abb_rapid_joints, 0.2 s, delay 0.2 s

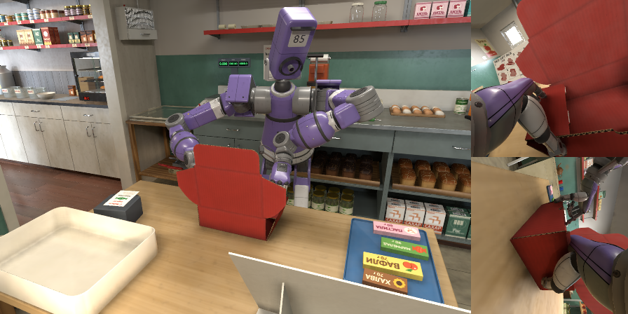R joints 66 67 -59 113 62 -17 -47, 538 -193 36, 70 0 -71, 17 97 17, 18, tips 14 29 124, 20 61 124, 4 62 125, -13 63 122. L joints 132 24 -123 121 32 -76 127, 520 28 79, 24 -11 -96, -96 -16 -22, 71, tips 15 11 122, 15 -106 123, 6 -43 74, -10 -40 66. Torso joints 380. Base. Camera 1428 166 580, -90 -26 -34, -27 96 -3
T_ROB_R: MoveAbsJ [66.0,66.9,-59.0,112.7,61.8,-17.2,-47.2], vmax, fine, tool0;
T_ROB_R: g_MoveTo 17.8;
T_ROB_R: Set_thumb [14.3,28.8,123.8];
T_ROB_R: Set_index [20.2,61.2,123.8];
T_ROB_R: Set_middle [4.4,62.0,124.6];
T_ROB_R: Set_ring [-13.0,63.2,121.8];
T_ROB_L: MoveAbsJ [131.6,24.2,-123.1,121.1,32.2,-75.6,127.5], vmax, fine, tool0;
T_ROB_L: g_MoveTo 70.6;
T_ROB_L: Set_thumb [15.1,10.9,122.2];
T_ROB_L: Set_index [14.5,-106.1,123.3];
T_ROB_L: Set_middle [5.7,-43.2,73.9];
T_ROB_L: Set_ring [-10.0,-40.1,65.7];
Set_torso [380.2];
Set_base [0.0,0.0,0.0];

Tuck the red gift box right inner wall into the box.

T_ROB_R: MoveAbsJ [64.3,65.0,-60.1,110.3,59.3,-13.6,-48.7], vmax, fine, tool0;
T_ROB_R: g_MoveTo 34.4;
T_ROB_R: Set_thumb [15.1,22.3,124.0];
T_ROB_R: Set_index [21.2,74.8,125.1];
T_ROB_R: Set_middle [4.4,68.9,125.6];
T_ROB_R: Set_ring [-13.0,69.1,121.7];
T_ROB_L: MoveAbsJ [130.7,24.1,-123.1,119.3,34.5,-73.5,126.4], vmax, fine, tool0;
T_ROB_L: g_MoveTo 55.9;
T_ROB_L: Set_thumb [17.2,6.1,123.2];
T_ROB_L: Set_index [13.4,-95.1,126.3];
T_ROB_L: Set_middle [5.7,-43.2,73.8];
T_ROB_L: Set_ring [-10.0,-40.3,65.5];
